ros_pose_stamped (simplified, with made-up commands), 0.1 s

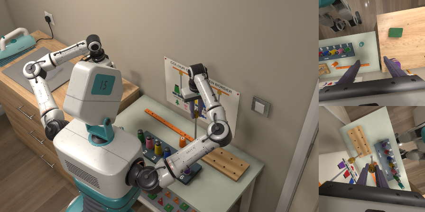R 500 -177 300, -1 0 -100, -78 62 0, 24. L 441 310 328, 9 -1 -100, 14 99 0, 90. Base. Camera -547 -761 1554, 57 43 -70, 56 -83 -6
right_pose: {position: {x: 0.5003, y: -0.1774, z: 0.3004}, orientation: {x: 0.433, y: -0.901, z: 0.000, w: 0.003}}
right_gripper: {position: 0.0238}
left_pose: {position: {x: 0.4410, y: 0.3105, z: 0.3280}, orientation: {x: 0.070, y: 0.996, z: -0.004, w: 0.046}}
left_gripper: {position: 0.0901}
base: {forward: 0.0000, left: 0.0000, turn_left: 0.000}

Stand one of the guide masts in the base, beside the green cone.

right_pose: {position: {x: 0.4917, y: -0.1249, z: 0.3084}, orientation: {x: 0.503, y: -0.864, z: -0.001, w: 0.001}}
right_gripper: {position: 0.0000}
left_pose: {position: {x: 0.4407, y: 0.3107, z: 0.3279}, orientation: {x: 0.070, y: 0.996, z: -0.004, w: 0.046}}
